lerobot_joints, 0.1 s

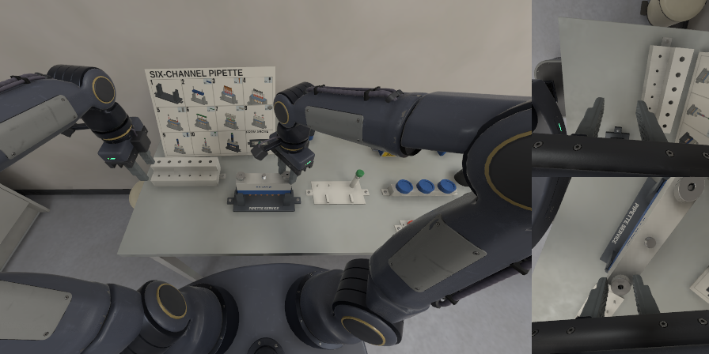R joints -50 17 -26 108 -12 66 88, 371 -98 934, -1 0 -100, 85 53 -1, 33. L joints 33 8 40 100 -25 78 -81, 396 265 977, 0 0 -100, 100 -9 0, 42. Torso joints 406. Base. Head -6 55. Camera 43 -6 1408, 56 -6 -82, -10 -100 0
{"right_j1.pos": -50.1, "right_j2.pos": 17.2, "right_j3.pos": -26.2, "right_j4.pos": 107.7, "right_j5.pos": -11.7, "right_j6.pos": 66.0, "right_j7.pos": 88.2, "right_grip.pos": 30, "left_j1.pos": 32.5, "left_j2.pos": 7.7, "left_j3.pos": 40.5, "left_j4.pos": 99.8, "left_j5.pos": -25.2, "left_j6.pos": 78.4, "left_j7.pos": -81.4, "left_grip.pos": 38, "t1.pos": 405.7, "forward.pos": 0.0, "left.pos": 0.0, "turn_left.pos": 0.0, "pan.pos": -5.6, "tilt.pos": 55.3}

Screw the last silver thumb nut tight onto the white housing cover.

{"right_j1.pos": -45.6, "right_j2.pos": 16.5, "right_j3.pos": -20.8, "right_j4.pos": 107.7, "right_j5.pos": -13.3, "right_j6.pos": 66.4, "right_j7.pos": 59.9, "right_grip.pos": 30, "left_j1.pos": 32.5, "left_j2.pos": 7.7, "left_j3.pos": 40.5, "left_j4.pos": 99.8, "left_j5.pos": -25.2, "left_j6.pos": 78.4, "left_j7.pos": -81.3, "left_grip.pos": 39, "t1.pos": 405.7, "forward.pos": 0.1, "left.pos": 0.0, "turn_left.pos": 0.0, "pan.pos": -5.6, "tilt.pos": 55.3}
